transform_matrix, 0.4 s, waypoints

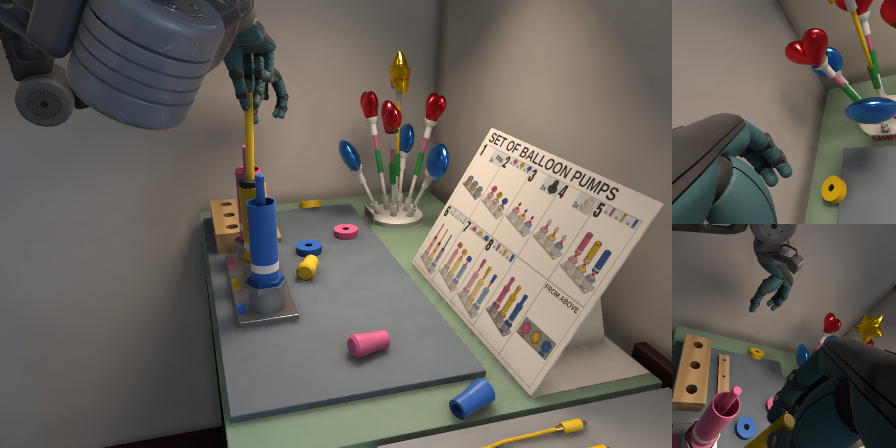R 398 28 1109, 1 3 -100, 52 85 3, 4, tips 15 37 124, 24 57 125, 6 55 125, -11 43 56. L 477 351 1015, 0 -1 -100, -81 -58 1, 56, tips 15 -11 125, 23 -82 126, 6 -83 125, -10 -40 66. Base. Camera 281 -912 1285, 25 89 -38, 96 -27 -1
right matrix: -0.855 0.519 0.007 0.398 0.519 0.854 0.034 0.028 0.011 0.032 -0.999 1.109; gripper: 0.004; thumb: 0.015 0.037 0.124; index: 0.024 0.057 0.125; middle: 0.006 0.055 0.125; ring: -0.011 0.043 0.056
left matrix: 0.580 -0.815 -0.002 0.477 -0.815 -0.580 -0.007 0.351 0.004 0.005 -1.000 1.015; gripper: 0.056; thumb: 0.015 -0.011 0.125; index: 0.023 -0.082 0.126; middle: 0.006 -0.083 0.125; ring: -0.010 -0.040 0.066
base: 0.000 0.000 0.000

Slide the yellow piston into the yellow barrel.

right matrix: -0.855 0.519 0.006 0.398 0.519 0.854 0.047 0.027 0.019 0.043 -0.999 1.101; gripper: 0.000; thumb: 0.016 0.050 0.119; index: 0.022 0.048 0.122; middle: 0.006 0.050 0.123; ring: -0.010 0.043 0.056
left matrix: 0.580 -0.815 -0.002 0.477 -0.815 -0.580 -0.007 0.351 0.004 0.005 -1.000 1.014; gripper: 0.057; index: 0.023 -0.082 0.125; ring: -0.010 -0.040 0.065
